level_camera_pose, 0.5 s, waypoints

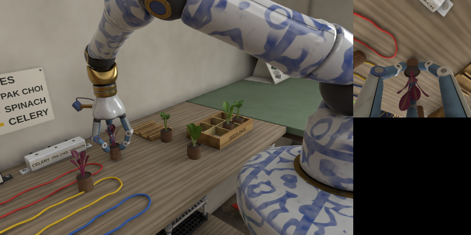R -198 341 668, -1 100 0, 65 1 76, 30, tips 0 -22 146, 19 11 146, -21 12 146. Base. Camera 1186, -2 37 93, 100 5 0
R451585417499600500565501576030t500500500i500500500m500500500 B500500500

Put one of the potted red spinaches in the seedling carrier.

R458564420499600500553501585014t500504499i494496497m506497498
